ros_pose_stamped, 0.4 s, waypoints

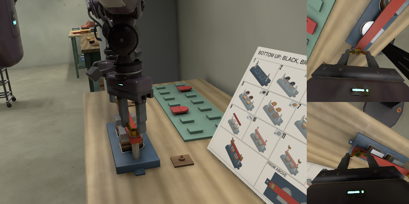R 377 -208 114, 0 0 -100, -44 90 0, 51. L 396 42 115, 0 0 -100, -89 -46 0, 51. Base. Camera 236 -891 398, 26 91 -31, 95 -30 -7
right_pose: {position: {x: 0.3774, y: -0.2079, z: 0.1143}, orientation: {x: -0.227, y: 0.974, z: 0.000, w: 0.001}}
right_gripper: {position: 0.0510}
left_pose: {position: {x: 0.3960, y: 0.0425, z: 0.1148}, orientation: {x: 0.853, y: -0.522, z: 0.000, w: 0.001}}
left_gripper: {position: 0.0509}
base: {forward: 0.0000, left: 0.0000, turn_left: 0.000}

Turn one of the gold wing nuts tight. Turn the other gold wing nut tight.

right_pose: {position: {x: 0.3776, y: -0.2076, z: 0.1146}, orientation: {x: -0.222, y: 0.975, z: 0.000, w: 0.001}}
right_gripper: {position: 0.0659}
left_pose: {position: {x: 0.3961, y: 0.0417, z: 0.1143}, orientation: {x: 0.849, y: -0.529, z: 0.000, w: 0.001}}
left_gripper: {position: 0.0659}
base: {forward: 0.0001, left: 0.0000, turn_left: -0.001}
